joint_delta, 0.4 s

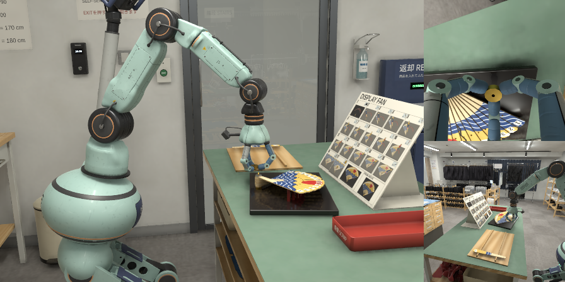R joints 24 17 105 6 48 -71, 413 -184 50, 1 0 -100, 72 69 0, 19, tips 0 -19 132, 15 8 131, -15 8 131. Torso joints 163. Base. Camera 110 -1499 452, 12 97 -22, 99 -13 -3

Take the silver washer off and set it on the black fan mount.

R499527514508458492485t500504498i496497497m504497498 B500500500
